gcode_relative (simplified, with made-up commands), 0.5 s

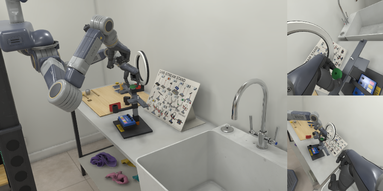R 347 -332 492, -7 16 -98, 91 42 0, 23, tips 16 20 107, 17 74 107, 6 43 74, -10 40 66, -22 39 59. L 580 -17 271, 0 0 -100, -80 60 1, 18, tips 16 -23 124, 15 -70 125, 6 -44 65, -9 -40 58, -21 -40 53. Base. Camera -166 -1476 828, 45 82 -36, 86 -51 -8

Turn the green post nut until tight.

T1 G91 G1 X0.0 Y0.0 Z0.0 A0.0 B0.0 C0.0 S22.8
T2 G91 G1 X-0.3 Y0.3 Z0.7 A-0.3 B-0.5 C-46.9 S21.2
T2 M100 (thumb) 1.8 9.1 1.6
T2 M100 (index) -1.2 -11.4 2.0
T2 M100 (middle) 0.0 -0.6 0.2
T2 M100 (ring) -0.1 1.1 1.1
